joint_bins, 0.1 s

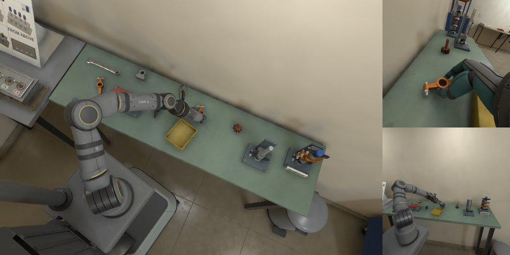R joints -56 55 -59 109 -1 22 122, 545 -64 18, 51 -4 -86, -7 -100 0, 12, tips 12 21 104, 14 54 105, 6 36 57. Torso joints 532. Base. Camera 138 -218 1084, 29 13 -95, 58 -81 6

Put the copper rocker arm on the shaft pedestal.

129 115 122 134 122 123 116 0 128 128 128 128 128 128 128 128 128 128 128 128 128
